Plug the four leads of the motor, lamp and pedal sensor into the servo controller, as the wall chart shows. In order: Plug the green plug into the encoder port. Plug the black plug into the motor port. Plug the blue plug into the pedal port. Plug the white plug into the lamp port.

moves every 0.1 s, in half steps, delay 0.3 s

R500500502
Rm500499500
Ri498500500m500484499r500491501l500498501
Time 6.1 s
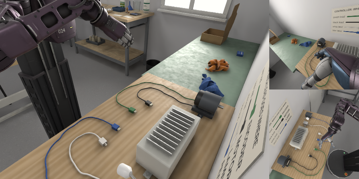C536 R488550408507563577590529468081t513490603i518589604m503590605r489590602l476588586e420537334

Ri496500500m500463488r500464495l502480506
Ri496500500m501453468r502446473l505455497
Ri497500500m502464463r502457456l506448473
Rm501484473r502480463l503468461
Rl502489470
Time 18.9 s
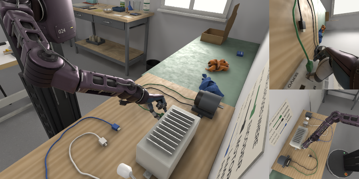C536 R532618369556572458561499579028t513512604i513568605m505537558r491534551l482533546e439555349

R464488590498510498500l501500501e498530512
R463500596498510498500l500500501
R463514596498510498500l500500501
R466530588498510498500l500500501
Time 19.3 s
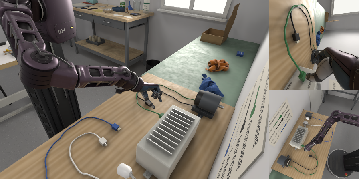C536 R527612381555571456563499577027t513512604i513566605m505536562r491534555l482533547e437555347

R474544570498510498500l500500501
R481548551l500500501
R489542534498504500500
R493530521l501500501
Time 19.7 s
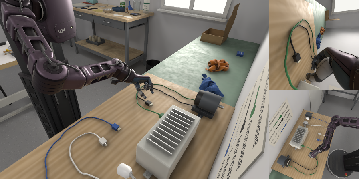C536 R519616399552570451569500572027t513512604i513566605m505536562r491534555l482533548e438565353

R495516511
R497506507
hold
hold
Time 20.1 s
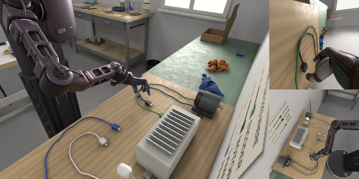C536 R517624405550570449571500570027t513512604i513566605m505536562r491534555l482533549e439573360

R504510497t500505500i500495500
R509520493502498500500
R513526490t500505500i500495500e503502504
R513528490t500504500i500495500
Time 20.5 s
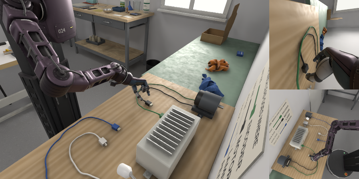C536 R517624405550570449571500571026t513512604i513566605m505536562r491534555l482533550e439574361

R511524492t500504500i500495500
R507516495i500495500
Rt500504500i500495500
Rt500504500i500495500
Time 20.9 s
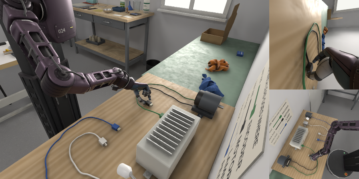C536 R520630403551570450570500571017t513518604i513559605m505536562r491534555l482533550e439574362

Rt500504500i500495500
Rt500502500
Rt501510497i502489496m500500499
Rt502522493i504478491m500500497r500500497l500500498
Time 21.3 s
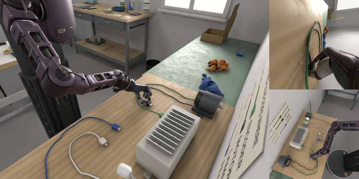C536 R520631402551570450570500571011t513522604i513554606m505536562r491534555l482533550e439575362

Rt503530487i506471485
Ri505473486m500500497
Rt503530487i505472486m500500497r500500498l501500498
Rr500500498
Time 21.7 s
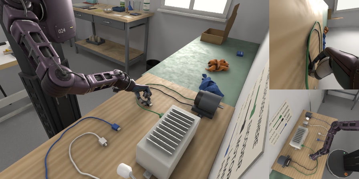C536 R520631402551570450570500571008t513523604i513552605m506536560r491534553l482533548e439575362

Ri505471485m500500497r500500498l501500498
R500494502
R500482502m500500497r500500498l500500498
R498460498
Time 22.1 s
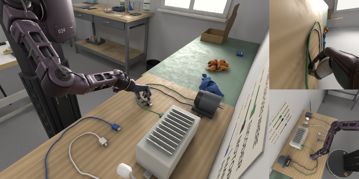C536 R520631402551570450570499571008t513524604i514552605m506536557r492534551l483533546e439575362

R497438490
R495430466500498500500t504529487m500501498r500501498l500501499
R491444439500494500500
R486464415500492500500e461448437
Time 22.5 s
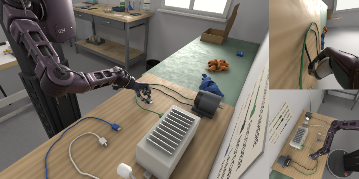C536 R520626401551570450570499571008t512524604i514552605m506537554r492534549l482533544e439573361

R484482401500492500500e453450440
R484496399500492500500
R486502399500494500500
R491512412500494500500
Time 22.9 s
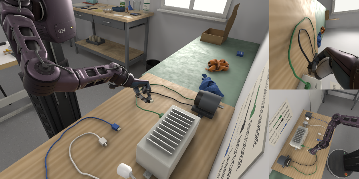C536 R518616388553570452567499574008t512524604i513552605m506538553r492535548l482534544e434564350

R504526431
R517528451
R526520468500500500500
R525508480
